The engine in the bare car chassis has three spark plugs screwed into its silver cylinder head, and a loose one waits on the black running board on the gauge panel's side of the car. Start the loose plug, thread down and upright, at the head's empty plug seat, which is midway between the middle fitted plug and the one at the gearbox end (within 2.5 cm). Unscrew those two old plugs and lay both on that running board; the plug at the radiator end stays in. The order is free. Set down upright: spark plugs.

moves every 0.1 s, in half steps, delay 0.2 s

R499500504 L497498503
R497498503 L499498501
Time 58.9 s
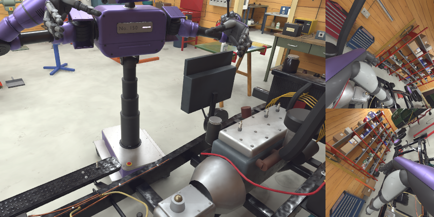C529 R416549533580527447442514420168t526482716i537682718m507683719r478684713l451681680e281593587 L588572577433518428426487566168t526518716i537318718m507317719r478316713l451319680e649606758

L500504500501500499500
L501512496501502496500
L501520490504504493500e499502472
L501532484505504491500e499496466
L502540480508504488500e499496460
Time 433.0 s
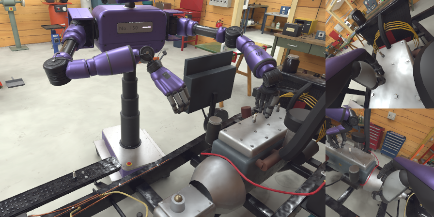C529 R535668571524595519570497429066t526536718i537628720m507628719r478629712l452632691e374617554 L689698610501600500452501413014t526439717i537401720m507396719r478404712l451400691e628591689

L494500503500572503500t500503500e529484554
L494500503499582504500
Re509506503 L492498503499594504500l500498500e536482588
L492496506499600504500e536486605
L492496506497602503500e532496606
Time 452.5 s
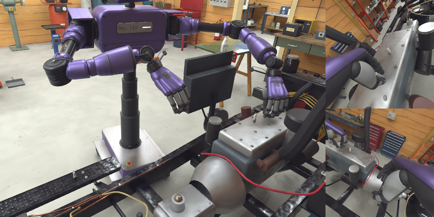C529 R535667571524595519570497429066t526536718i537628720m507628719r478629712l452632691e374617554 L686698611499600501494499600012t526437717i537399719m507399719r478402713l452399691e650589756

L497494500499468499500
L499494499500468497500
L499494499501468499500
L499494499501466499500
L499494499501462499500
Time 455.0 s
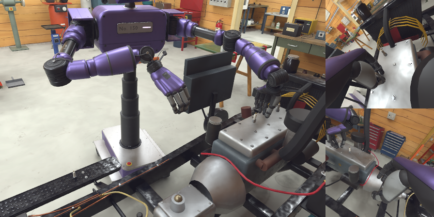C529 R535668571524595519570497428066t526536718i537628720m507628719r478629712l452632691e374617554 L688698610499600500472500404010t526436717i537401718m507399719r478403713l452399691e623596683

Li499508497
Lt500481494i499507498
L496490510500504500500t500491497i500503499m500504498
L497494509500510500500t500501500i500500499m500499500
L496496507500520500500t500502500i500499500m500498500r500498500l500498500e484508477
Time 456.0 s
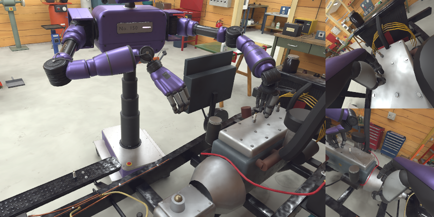C529 R535667571524595519570497429066t526536718i537628720m507628719r478629712l452632691e374617554 L688698610501600500446501416018t527440718i537397718m507395719r478398713l452395691e629591692

L494496503499576501500i500499500r500498500
L493498504497588503500e538482582
L493498504499598504500e538486598
L495496506499602504500e535498609
L495494506496598504500e528502605
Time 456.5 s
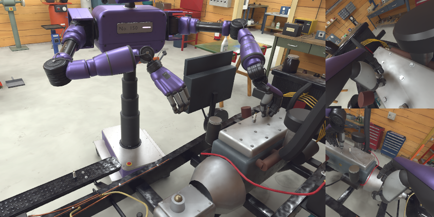C529 R535668571524595520570497429066t526536718i537628720m507628719r478629712l452632691e374617554 L687698610501600502401501486026t526444718i537392719m507392719r478391713l452388691e643580721

L495498509494590503500e520508593
L496498507494580503500e514516573
L497494506494568503500e508514553
L497492506493558504500
L496496507494550503500
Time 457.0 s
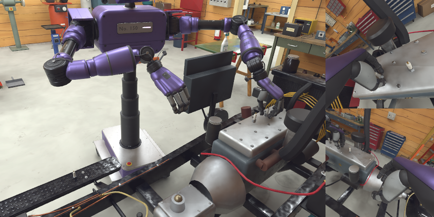C529 R535667571525595519570497429066t526536718i537628720m507628719r478629712l452632691e374618554 L686698610501600504419499559026t526444718i537392719m507392719r478391713l452388691e648580745

L500496506493546502500
L500496506496542502500e500510494
L502496507496538502500
L499494501496534502500
L499498504496532502500
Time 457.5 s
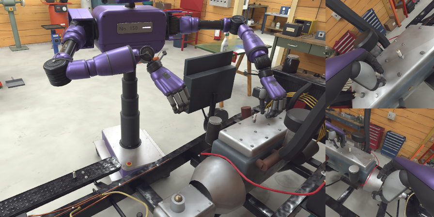C529 R535667571525595519570496429066t526536718i537628720m507628719r478629712l452632691e374617554 L686698611500600502459498591026t526444718i537392719m507392719r478391713l452388691e649582757

L500498506497532500500
L502498507499534501500e499528466
L499496504497536503500
L499496501497536503500
L500500503499538501500
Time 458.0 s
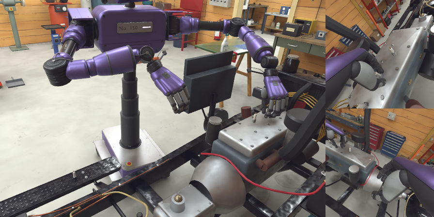C529 R535667571525595519570496428066t526536718i537628720m507628719r478629712l452632691e374617554 L686697611501600501493499600026t526444718i537392719m507392719r478391713l452388691e650587757

L500500506500542500500
L499498504500548500500e493540417
L497498503501552501500
L497498503501546501500
L497500503501536501500
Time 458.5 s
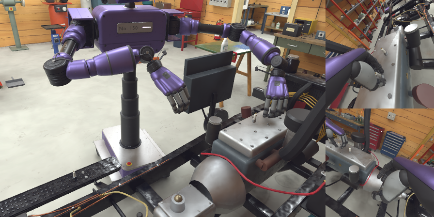C529 R535667571525595519570496428066t526536718i537628720m507628719r478629712l452632691e374618554 L687697612501600499537500593026t526444718i537392719m507392719r478391713l452388691e649596748

L497500503504520501500
L497498503504506501500e486508430
hold
hold
L497498503501494499500t500498500m500502500r500501500l500501500
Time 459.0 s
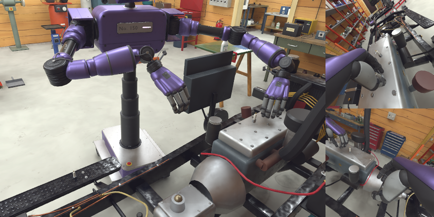C529 R535667571524595519570497428066t526536718i537628720m507628719r478629712l452632691e374617554 L686698612500600500553500585026t526444718i537392719m507392719r478391713l452388691e648598739

L497498503500490500500t500495500i500504500m500505500r500504500l500504500
L497496503500486500500t500495500m500505500
L500496503499480499500t500495500m500505500r500504500l500504500
L497496500499470499500t500496500i500504500m500505500r500504500l500504500
L496496502499460499500t500496500m500501500r500504500l500504500
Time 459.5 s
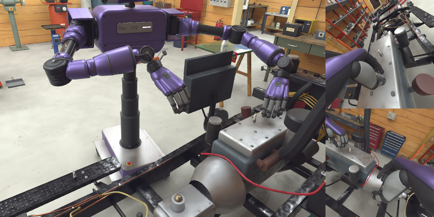C529 R535667571524595519570497429066t526536718i537628720m507628719r478629712l452632691e374617554 L686698612500600501545499589017t526440718i537396719m507397719r478395713l452392691e648597741

L497496503497454500500t500501500i500504501r500505500l500504500e503482514
L496496502497452500500t500498499i499500500m500502499r500506500l500505500
L496496502497456500500t501490497i499503498m500505498
L497496503497460500500t502481495i499507497m500506498
L499496501499462499500t503476492i499511496m501507497
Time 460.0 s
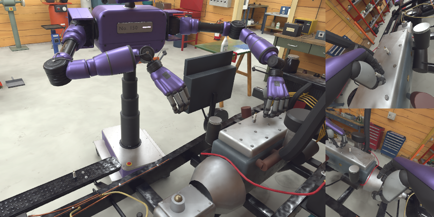C529 R535667571524595519570497429066t526536718i537628720m507628719r478629712l452632691e374617554 L686698611500600501502499600013t526438718i537398719m507399719r478403713l452399691e649589755

L497494500499464499500t502478493
L497494500500468497500
L496494499500470497500
L497496497501468499500
L499496499500466500500e499502460
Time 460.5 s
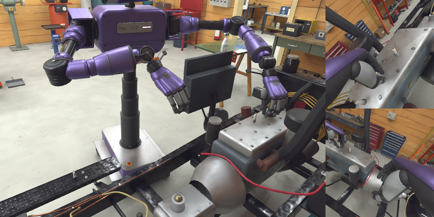C529 R535667571524595519570497429066t526536718i537628720m507628719r478629712l452632691e374617554 L686698611500600500468500595010t527435717i536399719m507400719r478404713l452400691e649582758

L499496499500464500500
L499496499501460499500
L497496497501454499500
L500496497503448500500
L500496497503442500500
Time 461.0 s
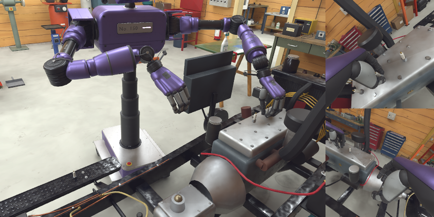C529 R535667571524595519570497429066t526536718i537628720m507628719r478629712l452632691e374618554 L686698611499600499434500575010t527435717i536399719m507400719r478404713l452400691e649581755

L500496497504434498500
L501496496504422498500e483500369
L503496497504412498500
L506496497506404500500e464510333
L504496498506402500500t500479493
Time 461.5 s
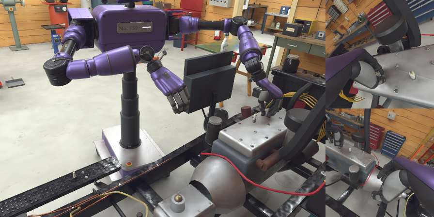C529 R535667571524595519570497429066t526536718i537628720m507628719r478629712l452632691e374617554 L686698610499600498403499524010t527435717i536399719m507400719r478404713l452400691e648581742

L504496498508404500500e440530324
L504496501508410500500
L503496503507418498500e428544346
L502496504506426497500e423542357
L500494506504436498500
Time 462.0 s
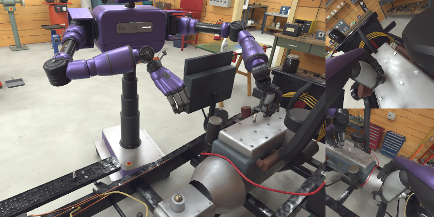C529 R535668571524595519570496428066t526536718i537628720m507628719r478629712l452632691e374617554 L687698610498600498421498439010t527436717i536400719m507400719r478404713l452400691e639584709

L502494507504444498500
L500492508503454497500
L496488510503466497500
L495486512501480499500
hold
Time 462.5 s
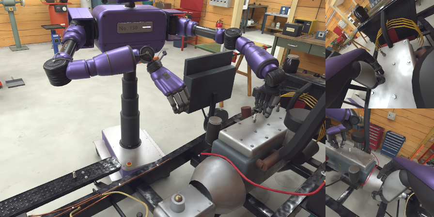C529 R535668571524595519570497428066t526536718i537628720m507628719r478629712l452632691e374617554 L688698610499600500468500405010t526435717i536400719m507399719r478404713l452400691e624594684

L496486510500500497500
hold
L496486510t500481494i500510497
L496490510501504501500t500491498i500505499m500504499
L497494509501508501500t500501500i499500500m500499500
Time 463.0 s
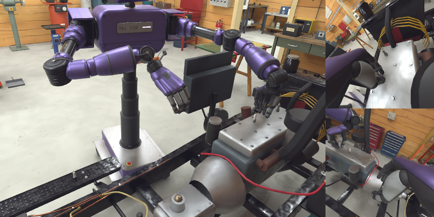C529 R535667571524595519570497429066t526536718i537628720m507628719r478629712l452632691e374617554 L688698610500600500471500404010t526435717i537400719m507399719r478404713l452400691e623595683

L497496509500518500500t500501500i499498500m500498500r500498500l500498500
L497496506500530500500t500502500i500496500m500497500r500496500l500496500
L497496503499542501500t500503500i500496500m500496500r500495500l500495500e509488511
L497498503499552501500t500506499i500494500m500494499r500490500l500490500
L496496502500562503500t500506499i500497500m500496499r500491500
